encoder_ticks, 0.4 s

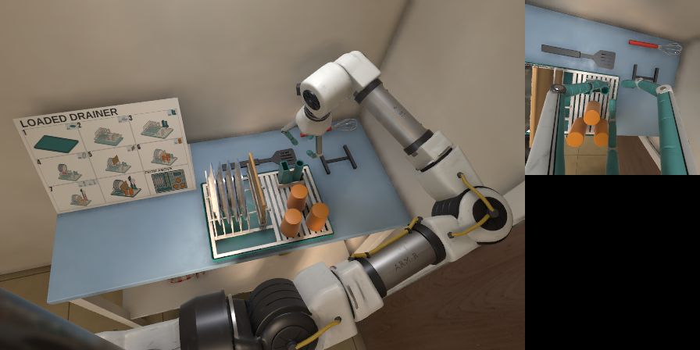R joints 138 78 -116 108 -91 93 -43, 498 -421 194, 27 -11 -96, -34 -94 1, 39, tips 0 -26 199, 22 13 199, -22 13 199. Torso joints 305. Base. Camera -11 -146 899, 51 -16 -84, -22 -97 5
3616,2940,730,3281,1017,3103,1562,39,0,-26,199,22,13,199,-22,13,199,305,0,0,2048

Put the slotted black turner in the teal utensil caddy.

3615,2945,729,3280,1016,3101,1557,39,0,-25,199,23,13,199,-22,13,199,305,0,3,2047
